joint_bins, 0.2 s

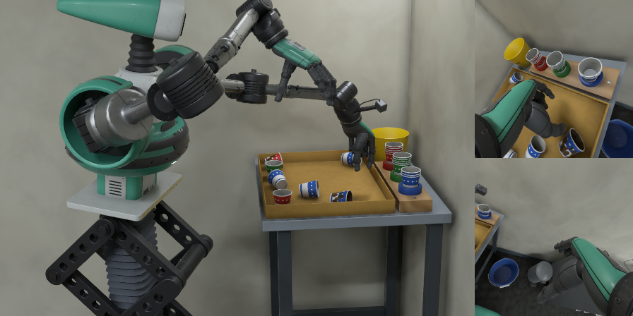R joints 121 28 -77 110 -98 100 -101, 431 -6 387, 0 0 -100, 100 0 0, 96, tips 15 -12 123, 21 106 124, 4 106 125, -13 107 122, -28 104 102. L joints 62 63 -56 101 50 -96 103, 522 365 106, 2 -23 -97, -33 -92 21, 40, tips 15 -9 124, 15 -84 125, 6 -43 74, -10 -40 66, -21 -39 59. Torso joints 251. Base. Camera 719 -1469 748, -28 91 -32, 96 28 -4

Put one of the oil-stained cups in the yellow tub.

128 128 128 128 128 128 128 255 128 128 128 128 128 128 128 128 128 128 128 128 128 128 128 133 109 120 116 130 100 124 108 128 128 128 128 128 128 128 128 128 128 128 128 128 128 128 128 128 128 128
